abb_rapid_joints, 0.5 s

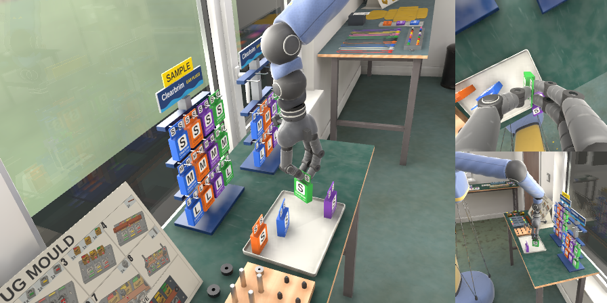R joints 88 33 -123 97 -63 -6 -94, 708 -246 124, -5 -11 -99, -37 -92 12, 0, tips 0 -10 176, 15 11 178, -15 11 177. Torso joints 914. Base. Camera 325 494 692, 57 -65 -50, -80 -59 -13
MoveAbsJ [87.9,33.3,-122.9,97.4,-63.1,-6.5,-94.3], vmax, fine, tool0;
g_MoveTo 0.0;
Set_thumb [0.0,-9.6,175.9];
Set_index [15.2,10.9,177.8];
Set_middle [-15.2,11.2,177.5];
Set_torso [914.2];
Set_base [0.0,0.0,0.0];

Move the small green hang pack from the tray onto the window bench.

MoveAbsJ [85.9,39.7,-120.3,95.1,-65.2,-3.2,-74.1], vmax, fine, tool0;
Set_thumb [0.0,-3.2,172.9];
Set_index [15.2,6.5,176.1];
Set_middle [-15.2,7.0,176.0];
Set_torso [915.4];
